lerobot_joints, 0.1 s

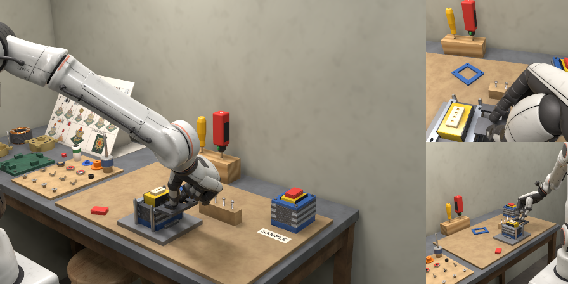R joints 49 8 118 36 66 -79, 494 -204 913, 3 52 -85, 99 -16 -6, 0, tips 19 53 177, 23 81 179, 9 64 89, -14 61 79, -31 59 72. Torso joints 407. Base. Camera -407 -1050 1496, 73 59 -33, 62 -78 -2
{"j1.pos": 49.0, "j2.pos": 8.0, "j3.pos": 117.9, "j4.pos": 36.1, "j5.pos": 66.3, "j6.pos": -78.7, "grip.pos": 0, "thumb_x.pos": 18.6, "thumb_y.pos": 53.4, "thumb_z.pos": 176.7, "index_x.pos": 23.3, "index_y.pos": 80.5, "index_z.pos": 178.8, "middle_x.pos": 8.9, "middle_y.pos": 63.8, "middle_z.pos": 88.9, "ring_x.pos": -14.2, "ring_y.pos": 60.8, "ring_z.pos": 79.4, "little_x.pos": -31.1, "little_y.pos": 59.2, "little_z.pos": 72.0, "t1.pos": 407.0, "forward.pos": 0.0, "left.pos": 0.0, "turn_left.pos": 0.0}

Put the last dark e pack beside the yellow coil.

{"j1.pos": 48.1, "j2.pos": 6.8, "j3.pos": 119.4, "j4.pos": 37.0, "j5.pos": 64.6, "j6.pos": -77.1, "grip.pos": 0, "thumb_x.pos": 22.6, "thumb_y.pos": 70.9, "thumb_z.pos": 170.7, "index_x.pos": 25.5, "index_y.pos": 63.2, "index_z.pos": 171.9, "middle_x.pos": 8.8, "middle_y.pos": 63.4, "middle_z.pos": 89.4, "ring_x.pos": -14.4, "ring_y.pos": 61.2, "ring_z.pos": 78.9, "little_x.pos": -30.4, "little_y.pos": 59.2, "little_z.pos": 72.0, "t1.pos": 407.1, "forward.pos": 0.0, "left.pos": 0.0, "turn_left.pos": 0.0}
